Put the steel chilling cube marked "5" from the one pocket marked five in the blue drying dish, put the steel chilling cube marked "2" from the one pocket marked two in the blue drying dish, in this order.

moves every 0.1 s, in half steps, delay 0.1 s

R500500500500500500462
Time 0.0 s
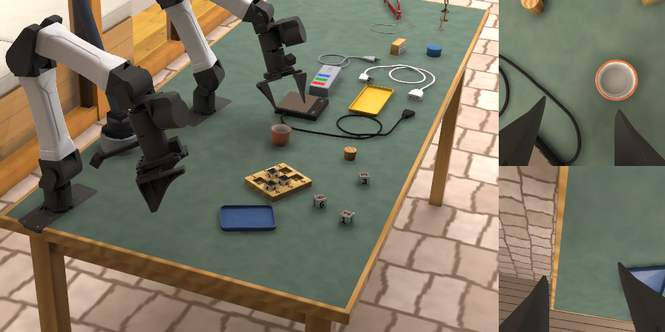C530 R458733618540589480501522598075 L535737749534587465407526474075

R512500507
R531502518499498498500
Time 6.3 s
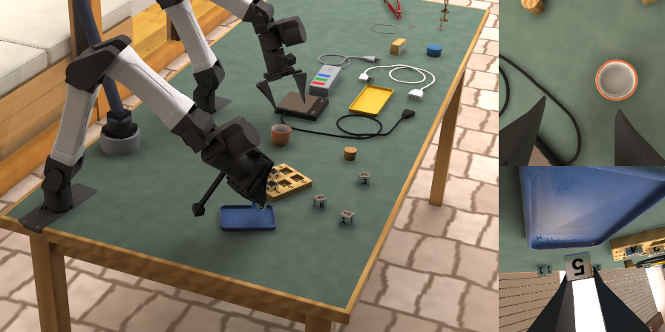C530 R514747647572558537450507586024 L535737749534587465407526474075

R497544495
R497534495
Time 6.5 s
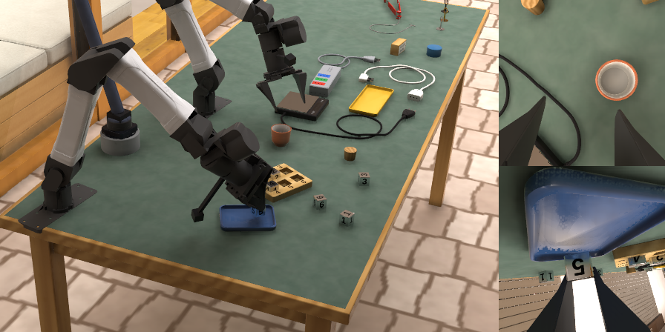C530 R514751647572559536450508586024 L535737749534587465407526474075

R497524495
hold
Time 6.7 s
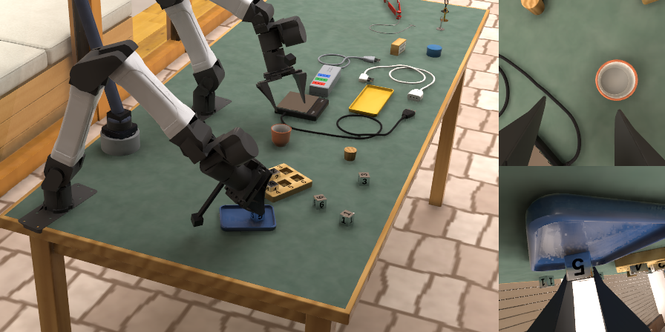C530 R514753647573559536450508586024 L535737749534587465407526474075

hold
hold
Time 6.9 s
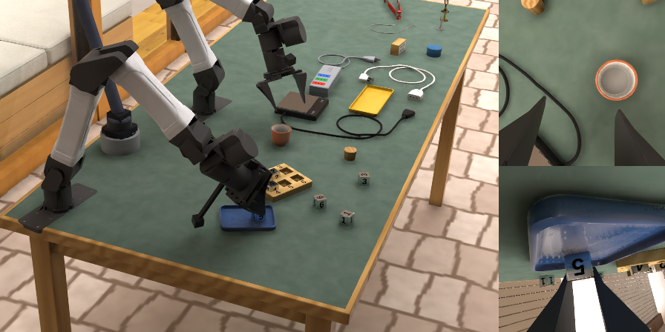C530 R514753647573558536451509586024 L535737749534587465407526474075

R494520496500500504522
hold
hold
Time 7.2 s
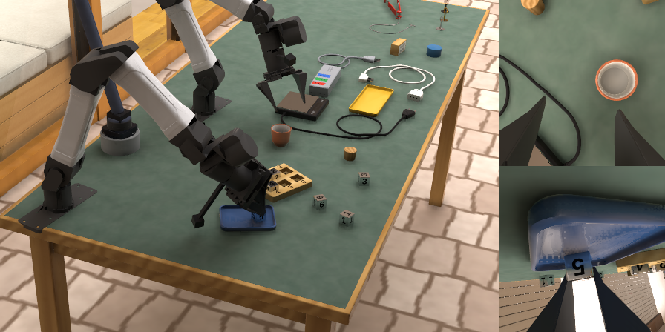C530 R514753647573558536451509586030 L535737749534587465407526474075

hold
R498492496500500500500
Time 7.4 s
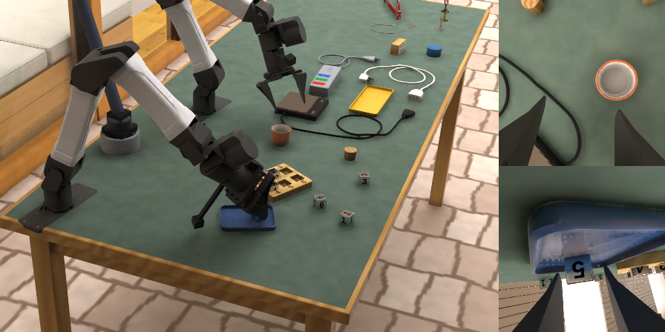C530 R514753647573558536450509586046 L535737749534587465407526474075

R502452495499500494500
R500420500500498491500
R496394511500494491500
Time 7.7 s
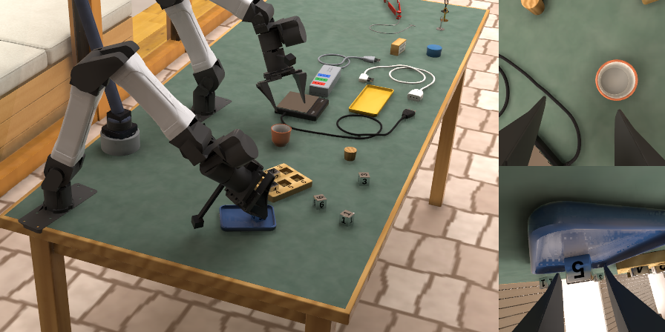C530 R513753646573558536451508586046 L535737749534587465407526474075

R495400540501490493500
R491428578501488497500
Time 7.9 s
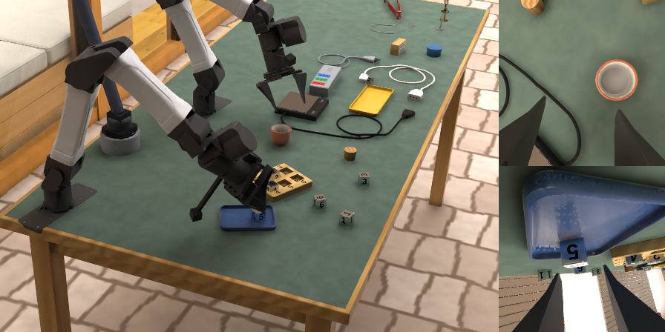C530 R513746647573558537450508586046 L535737749534587465407526474075

R491458614502486499500
R490476625503484501500
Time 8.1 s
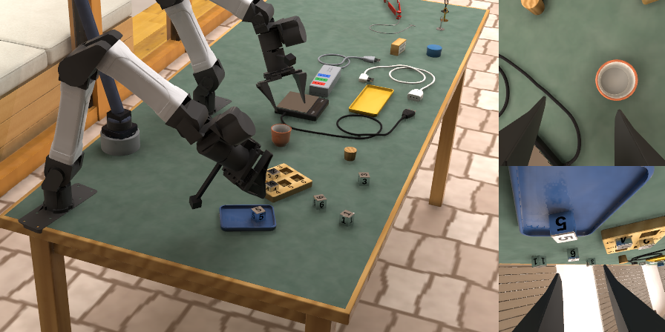C530 R512740652572557539447509585046 L535737749534587465407526474075

R490488621503486501500
R494502610504488503500
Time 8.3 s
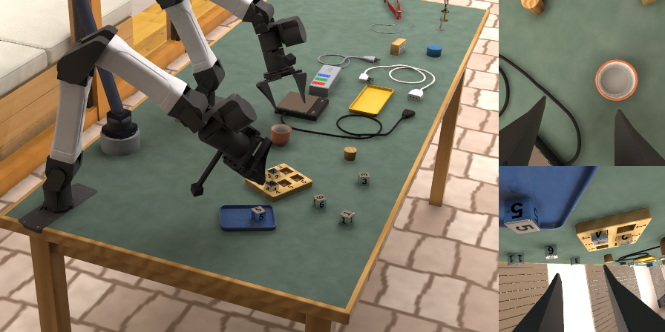C530 R512738663570557543443508582046 L535737749534587465407526474075

R503512597501490502500
R512522579501494502500
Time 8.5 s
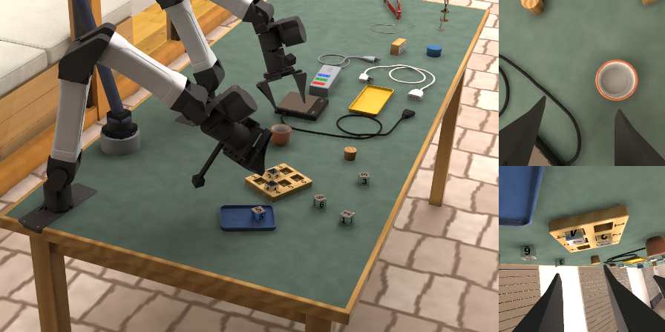C530 R512737673568557546440507580046 L535737749535587465407526474075

R519532557
R524534540
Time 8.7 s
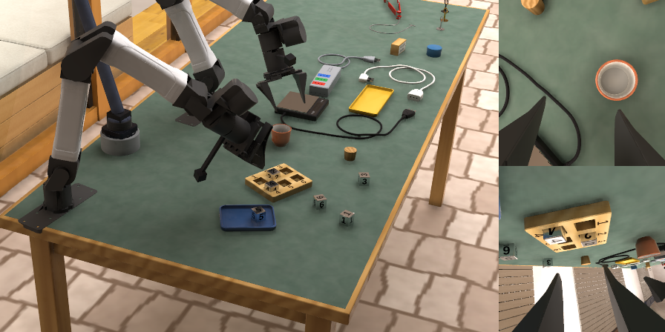C530 R512738680567557548438506578046 L535737749534587465407526474075

R523522524
R519508515
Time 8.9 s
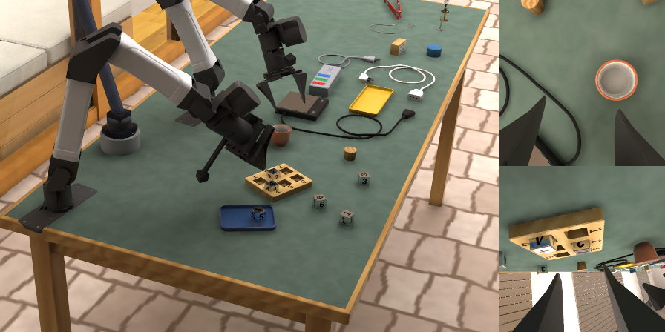C530 R513742683566558548438505578046 L535737749534587465407526474075

hold
hold
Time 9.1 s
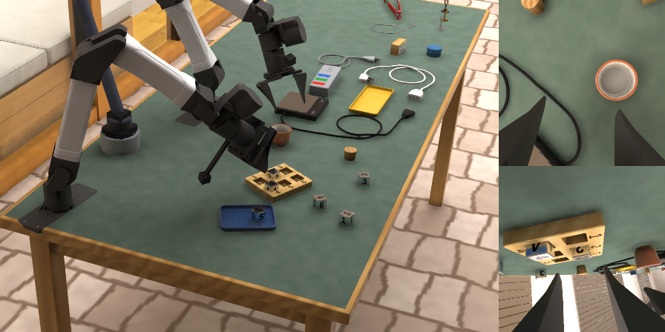C530 R514743684565558548438505578046 L535737749534587465407526474075

hold
R525504514500500496500
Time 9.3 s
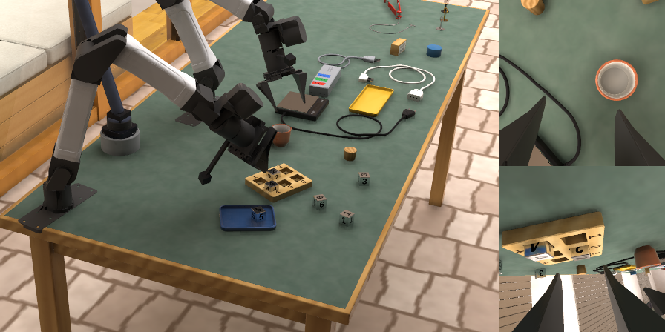C530 R514743684565558548438505578046 L535737749534587465407526474075

R540514527502500495500
R553526534502500495500
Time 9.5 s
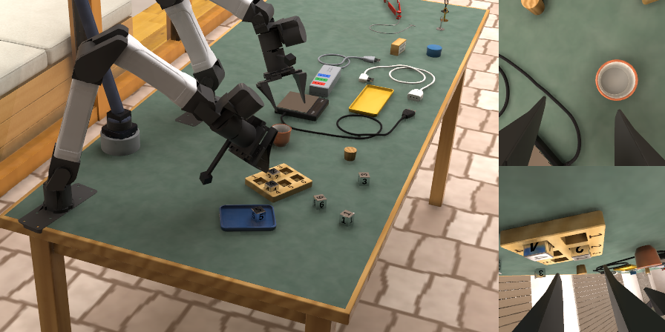C530 R516744685566558549438505578046 L535737749534587465407526474075

R553532536502502495500
R549532532
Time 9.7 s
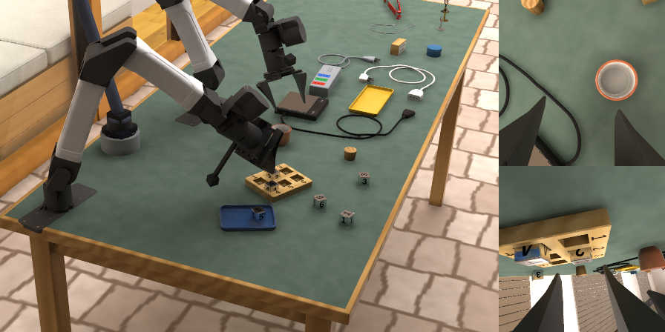C530 R519746688566557549438506578046 L535737749534587465407526474075

R540526527
R527516518501500497500
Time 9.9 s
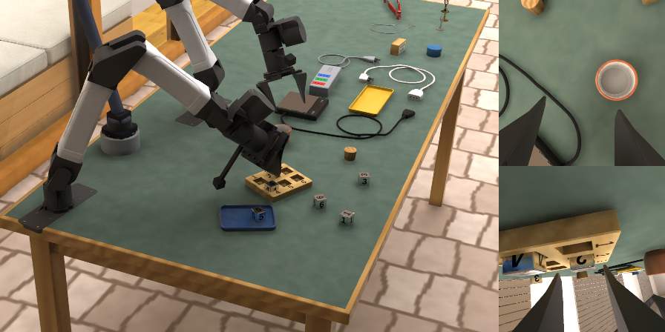C530 R523749691567556549438506578046 L535737749534587465407526474075

R517508512
hold
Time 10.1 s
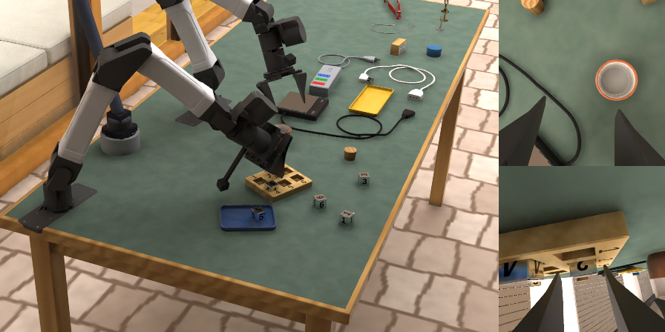C530 R524750692567556549438506578046 L535737749534587465407526474075

hold
R508500507502500499460
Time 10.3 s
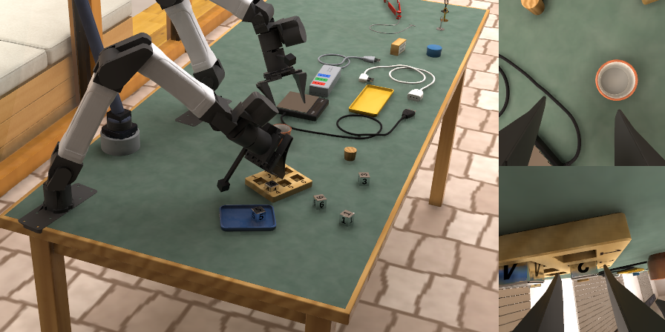C530 R525751692567556549438506578046 L535737749534587465407526474075

R508500507502500499460
R507500505499500498460
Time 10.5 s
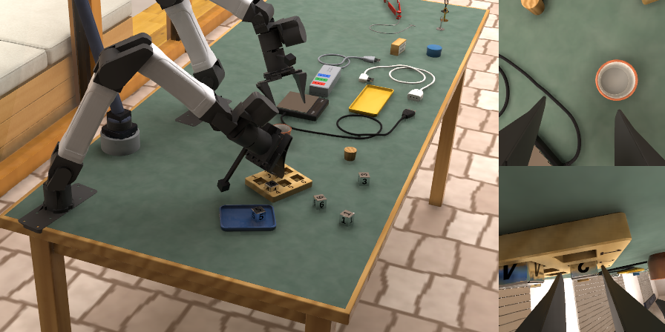C530 R525751692567556549438506578030 L535737749534587465407526474075

R507500505499500498500
R506494504
R504466505500500496500
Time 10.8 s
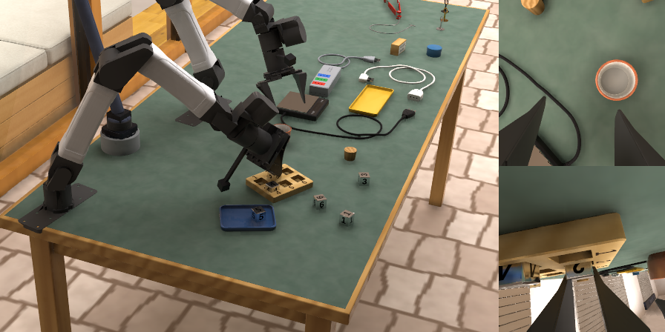C530 R525751692567555549438506578024 L535737749534587465407526474075

R502434504
R500408504501502493500
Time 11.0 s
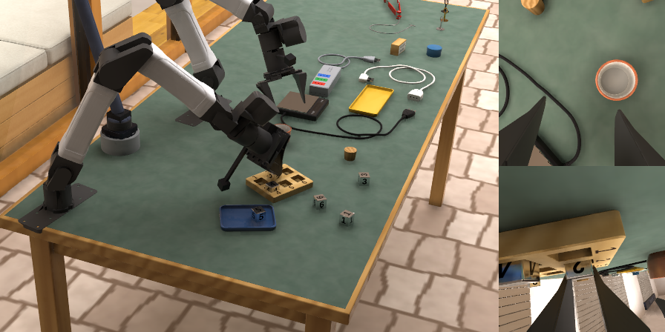C530 R525750692567556549438506578024 L535737749534587465407526474075

R499390498502504490500
R487404464505512488500
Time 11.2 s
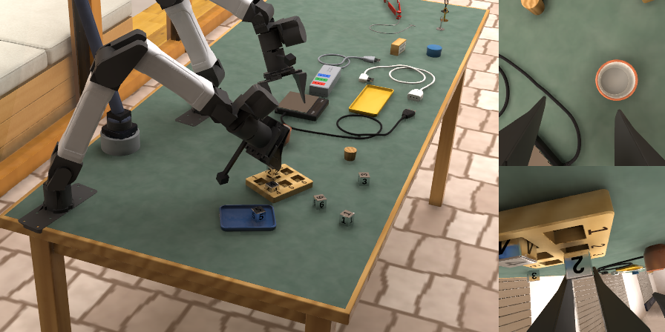C530 R524744692567556549438506578024 L535737749534587465407526474075

R469430424507520488500
R452462390506528490500
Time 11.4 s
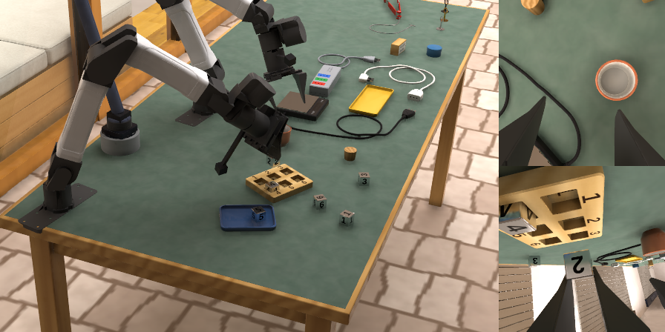C530 R523737689570553548441506580024 L535737749534587465407526474075

R443490370504532494500
R437502366501532497500
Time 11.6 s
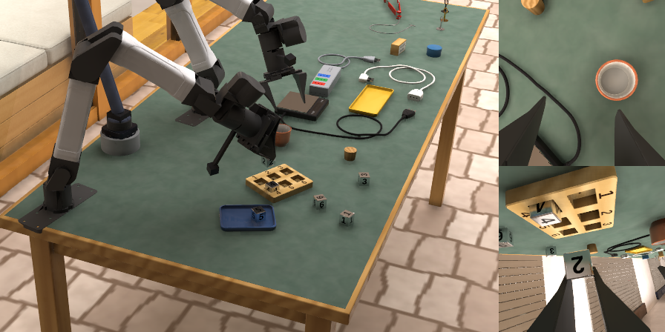C530 R519734679575551542448506585024 L535737749534587465407526474075

R433506368498532501500
R435504376495530504500
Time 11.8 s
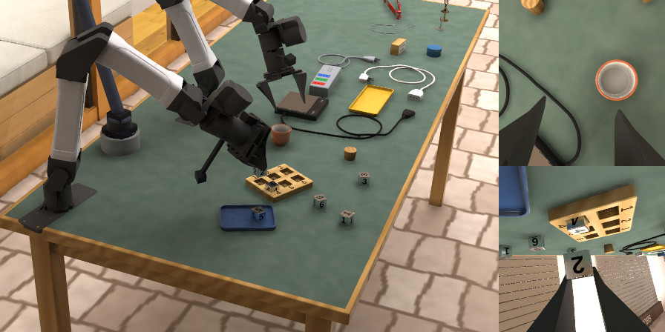C530 R513735668578551535456506590024 L535737749534587465407526474075

R442504386495526507500
R451510408496518506500
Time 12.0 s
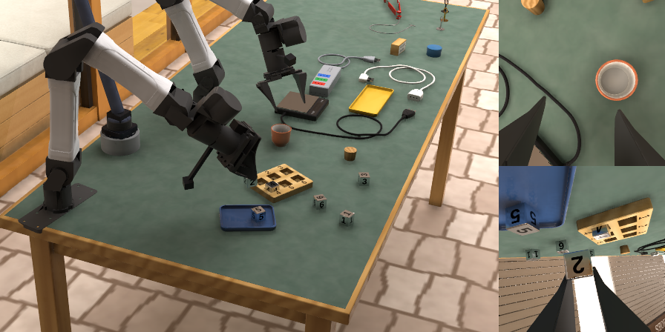C530 R508736657580553528464507593024 L535737749534587465407526474075

R461520430
R473540460500504504500
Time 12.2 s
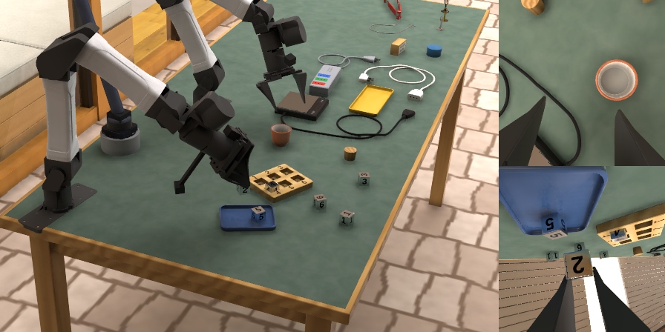C530 R504737650580555523469507595024 L535737749534587465407526474075

R484554481501500506500
R495542494
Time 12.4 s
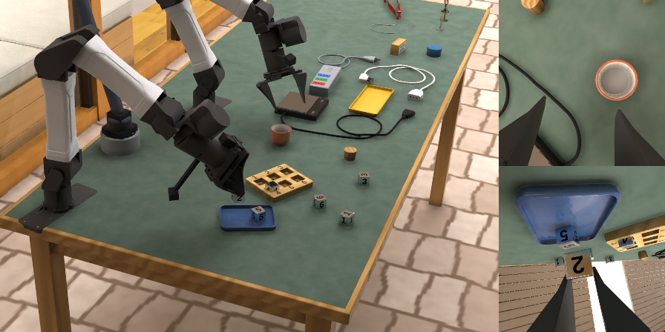C530 R502741646580557522470506595024 L535737749534587465407526474075

R500528496
R499514498501500502500
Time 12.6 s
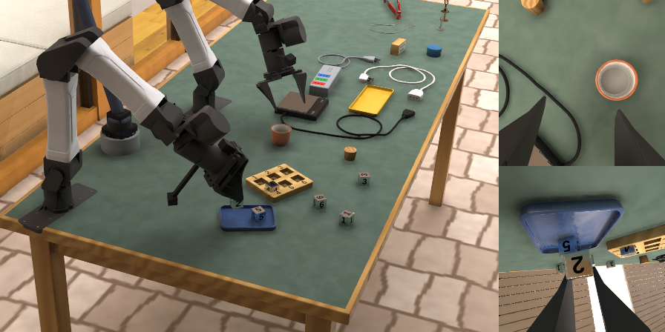C530 R502744646579557522469506595024 L535737749534587465407526474075

hold
R497510499
R496512497
R494522496
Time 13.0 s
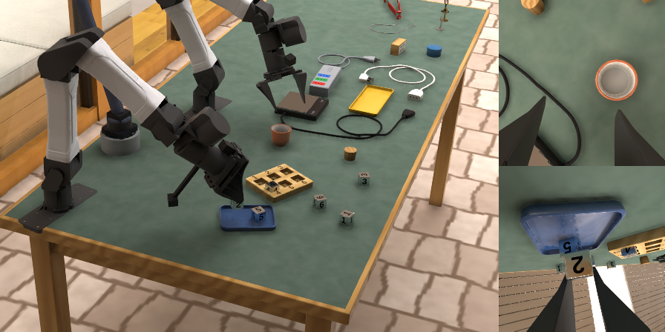C530 R502744646579557522469506595024 L535737749534587465407526474075

R491534495503500501500
R489542496504500500500
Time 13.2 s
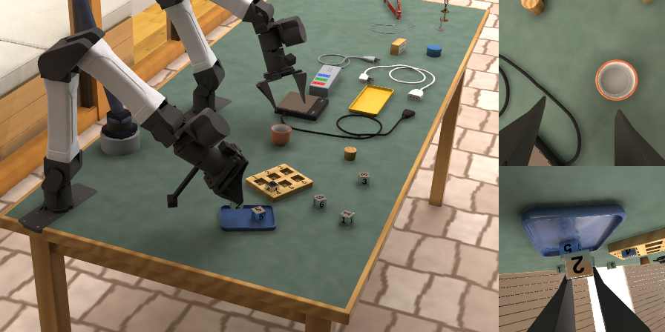C530 R502745646579558522470506595024 L535737749534587465407526474075

R493544499504500498500
R496538500
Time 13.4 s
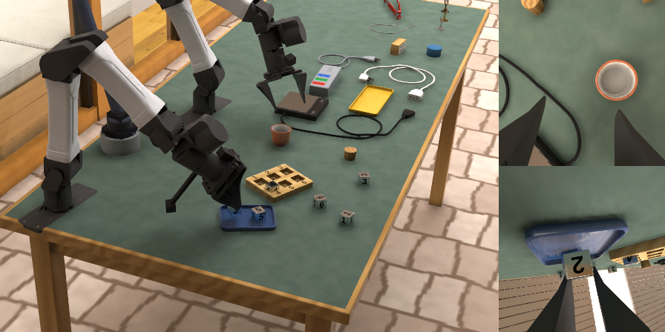C530 R501749645579557522470505595024 L535737749534587465407526474075

R496530502
R498520501
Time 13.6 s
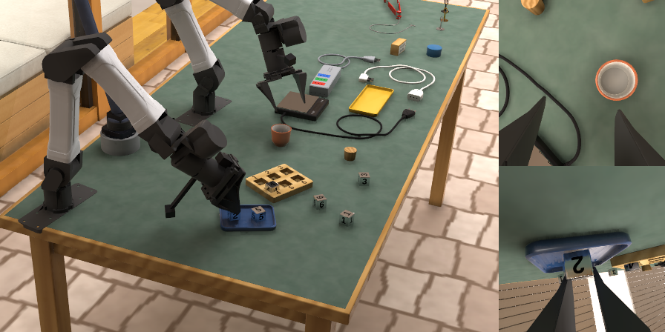C530 R500751646579557522470505595024 L535737749534587465407526474075

R498512501
hold
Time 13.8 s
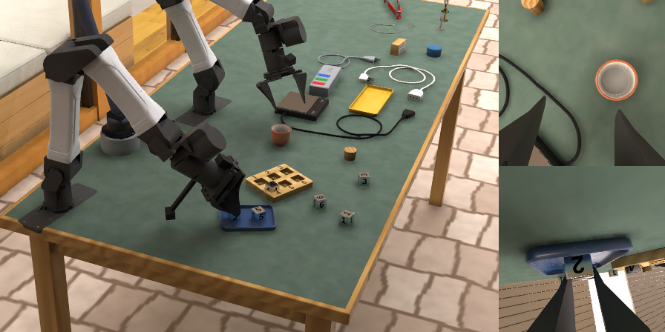C530 R501752646580556522470506595024 L535737749534587465407526474075

hold
R496512502504500503522
hold
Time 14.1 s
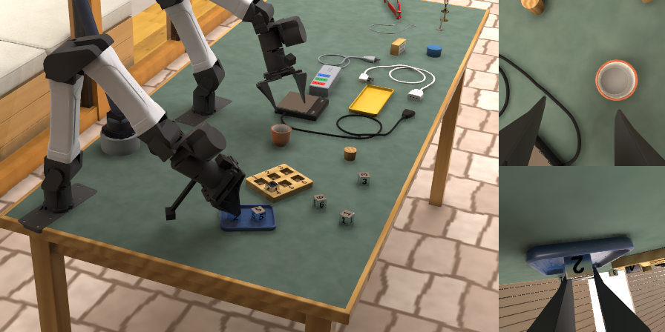C530 R501752646580556522470506595024 L535737749534587465407526474075

hold
hold
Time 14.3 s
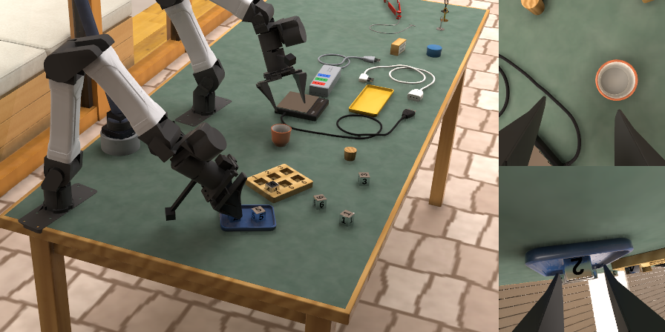C530 R501753646579557522470505595046 L535737749534587465407526474075

R499488498501500497500
R504452494498500492500
R498420492497498490500
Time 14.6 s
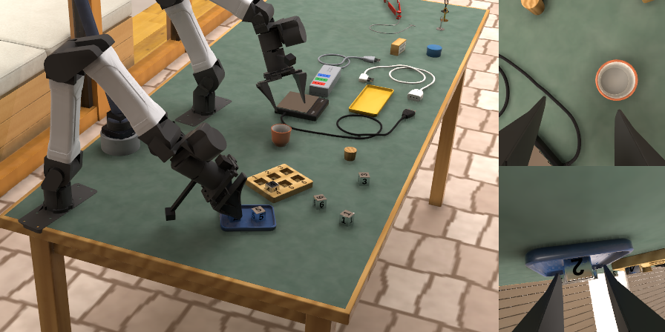C530 R501752645580556522470505595046 L535737749534587465407526474075

R488400490
R478392486
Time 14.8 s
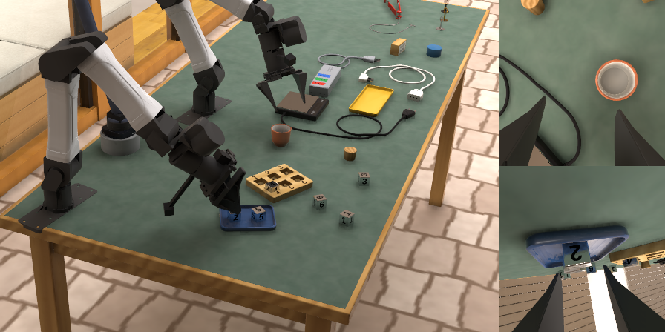C530 R500747645580556522470506595046 L535737749534587465407526474075

R465396484
R456404484
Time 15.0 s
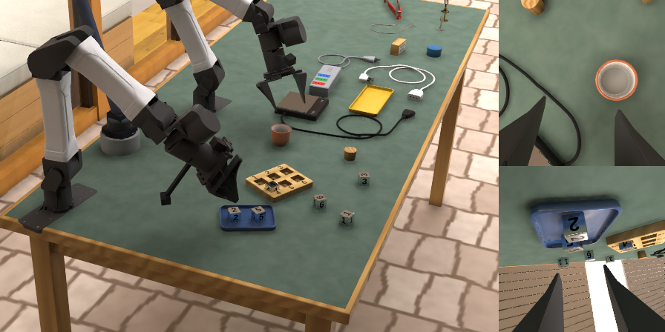C530 R497738644581555522470507595046 L535737749534587465407526474075

R455414486
R458426487
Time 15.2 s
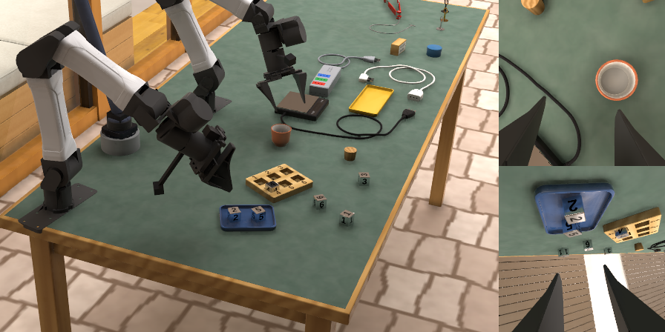C530 R493731642581554522470507595046 L535737749534587465407526474075

R463436489
R473450491
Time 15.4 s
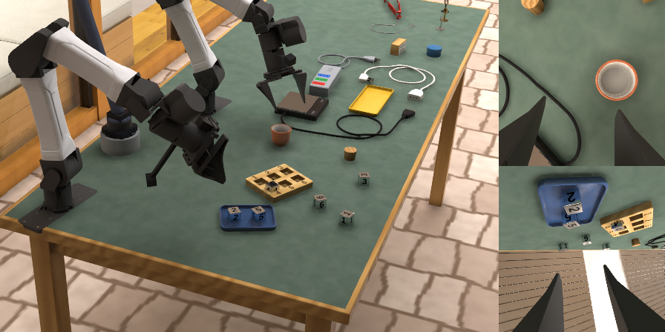C530 R490726642581555522470507595046 L535737749534587465407526474075

R485466496
hold
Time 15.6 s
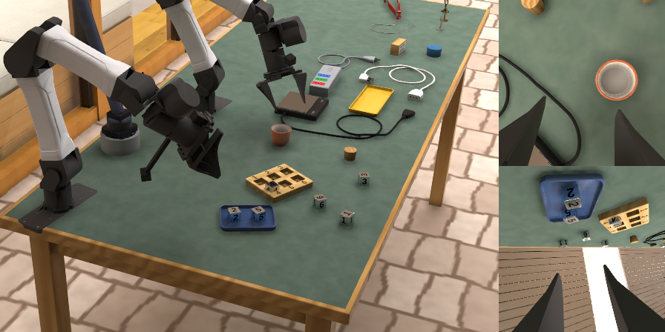C530 R488723641581554522470507595046 L535737749534587465407526474075

hold
hold
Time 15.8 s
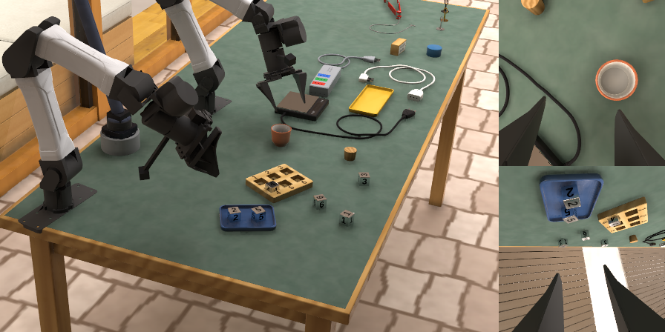C530 R487723641581555522470507595046 L535737749534587465407526474075

hold
hold
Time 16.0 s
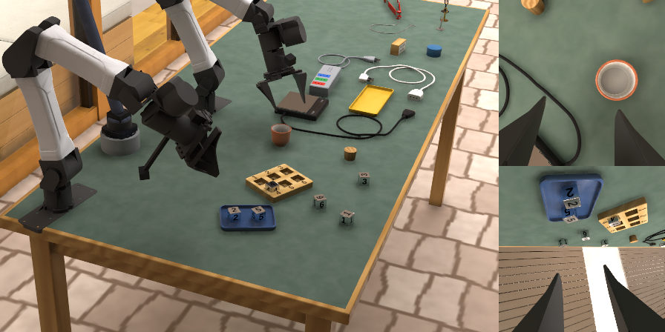C530 R487723641581555522470507595046 L535737749534587465407526474075

hold
hold
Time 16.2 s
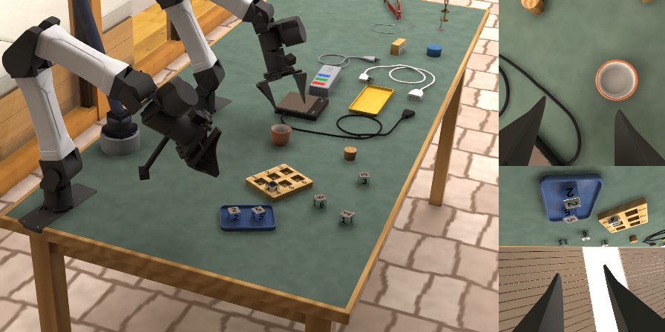C530 R487723641581555522470507595046 L535737749534587465407526474075

hold
hold
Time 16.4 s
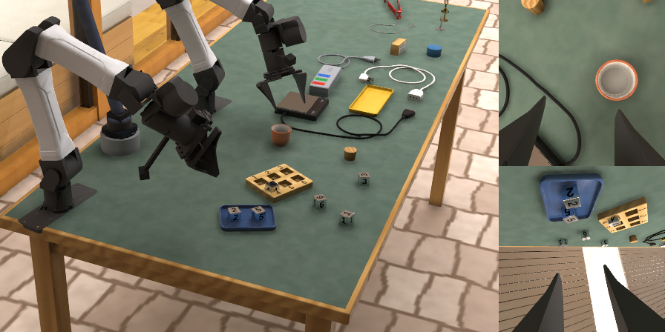C530 R487723641581555522470507595046 L535737749534587465407526474075

done
